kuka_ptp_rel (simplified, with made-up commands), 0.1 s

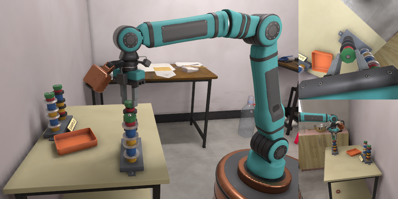R joints -19 12 84 0 84 -36, 744 236 191, 0 0 -100, -82 57 0, 38. Camera 669 1001 489, 0 -94 -35, -100 0 -1

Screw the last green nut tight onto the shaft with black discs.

PTP_REL {A1 -0.01, A2 -0.01, A3 0.01, A4 -0.03, A5 -0.01, A6 11.87}
GRIP(28.0)
